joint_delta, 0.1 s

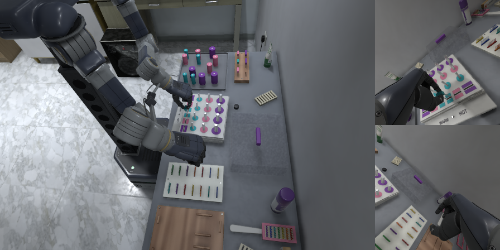R joints 36 41 17 96 22 -114 -47, 439 -459 268, 0 0 -100, 99 16 0, 17, tips 15 24 124, 15 69 126, 6 44 74, -10 40 66, -21 39 60. L joints -42 22 -30 86 -25 -89 64, 365 -143 104, 4 0 -100, -100 6 -4, 0, tips 15 -36 124, 16 -55 125, 6 -45 63, -10 -43 56, -22 -42 51. Torso joints 635. Base. Camera 529 -756 881, -15 55 -82, 99 9 -12

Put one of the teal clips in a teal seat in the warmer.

R500500500500500500500499t500500500i500500500m500500499r500500500l500500500 L500498500497499504503501t501490497i502510497m500500500r500501500l500500500 B500500500
